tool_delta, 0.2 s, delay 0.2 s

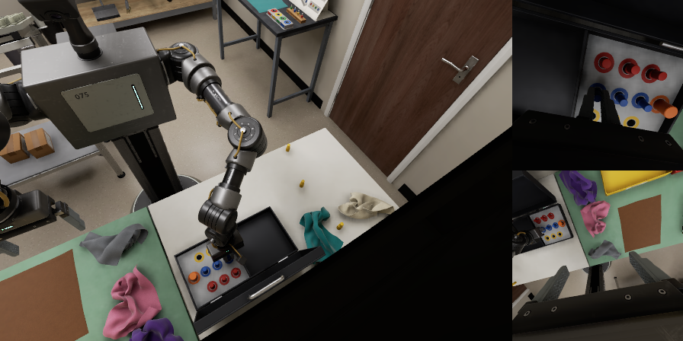R -394 532 176, 0 100 0, -89 0 -45, 110. L -54 947 250, 7 99 -12, -87 0 -50, 13. Base. Camera 1835, 4 84 55, 100 -5 0

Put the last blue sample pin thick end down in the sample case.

R500500500 L500500501500500500515 B500500500
